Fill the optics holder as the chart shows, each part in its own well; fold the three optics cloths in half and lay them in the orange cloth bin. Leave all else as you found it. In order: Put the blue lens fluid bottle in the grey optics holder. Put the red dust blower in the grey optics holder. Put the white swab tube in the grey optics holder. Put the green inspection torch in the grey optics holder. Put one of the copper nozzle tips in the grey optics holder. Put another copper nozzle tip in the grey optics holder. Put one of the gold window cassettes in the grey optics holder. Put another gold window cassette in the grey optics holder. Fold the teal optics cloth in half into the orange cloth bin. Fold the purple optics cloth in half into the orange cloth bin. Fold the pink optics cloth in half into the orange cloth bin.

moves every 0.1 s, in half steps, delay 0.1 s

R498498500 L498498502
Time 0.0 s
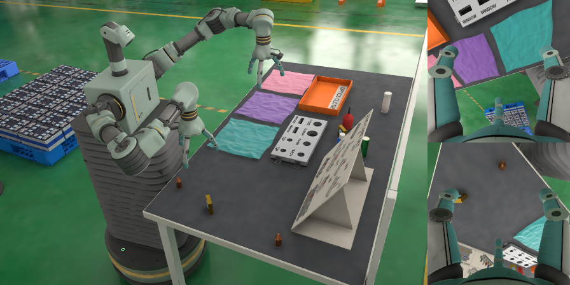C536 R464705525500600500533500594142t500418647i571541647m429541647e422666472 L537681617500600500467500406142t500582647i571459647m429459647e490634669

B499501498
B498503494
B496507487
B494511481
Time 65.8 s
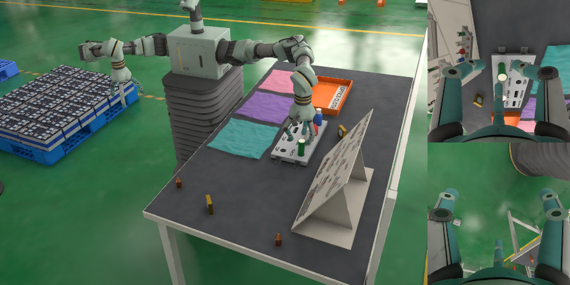C536 R377705640500600500589500454142t500418647i571541647m429541647e329666687 L562709538500600500400500497054t500535647i531482647m470482647e567650607

B539499499
B544500499
B548499500
B552499500
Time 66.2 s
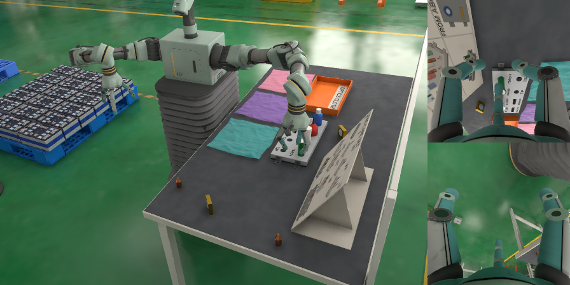C536 R368705624500600500589500454142t500418647i571541647m429541647e321666671 L554709523500600500400500497054t500535647i531482647m470482647e558650591

B555499500
B557499499
B558499499
B558499499
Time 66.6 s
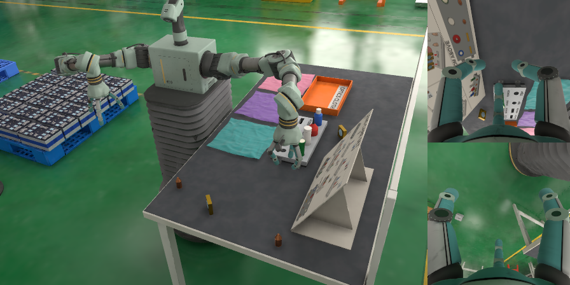C536 R357705603500600500589500454142t500418647i571541647m429541647e309666650 L542709501500600500400500497054t500535647i531482647m470482647e547650569

B558499500
B557499500
B555499500
B552499499
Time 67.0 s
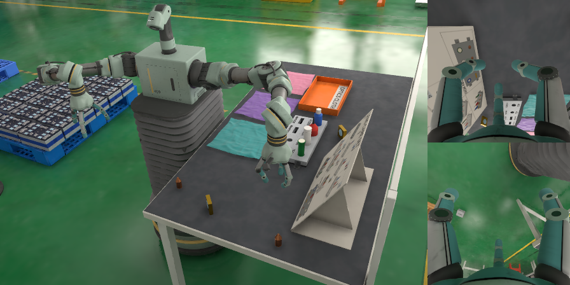C536 R346705582500600500589500454142t500418647i571541647m429541647e298666628 L530709480500600500400500497054t500535647i531482647m470482647e536650548

B548500499
L500496506 B544500500
B539499500
B533499500
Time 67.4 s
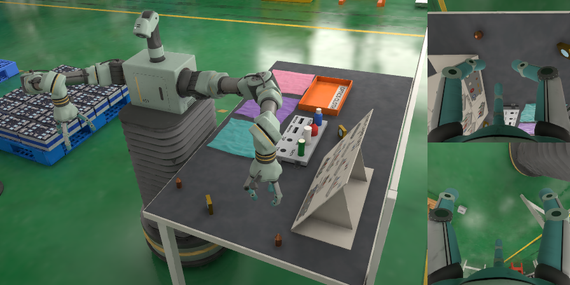C536 R336705564500600500589500454142t500418647i571541647m429541647e289666611 L521709461500600500400500497054t500535647i531482647m470482647e527650531

B527500500
B520500500
B513500500
B506500500
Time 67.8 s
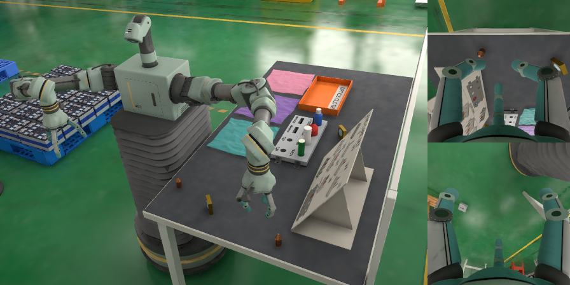C536 R331705555500600500589500454142t500418647i571541647m429541647e285666604 L516709453500600500400500497054t500535647i531482647m470482647e523650524

hold
hold
hold
hold
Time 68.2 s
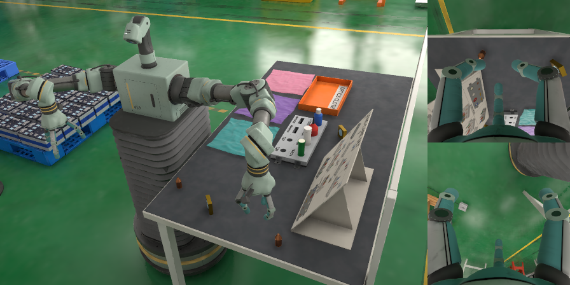C536 R331705554500600500589500454142t500418647i571541647m429541647e284666603 L516709452500600500400500497054t500535647i531482647m470482647e522650523

L504504498
L514508498
L526516496
L536524494
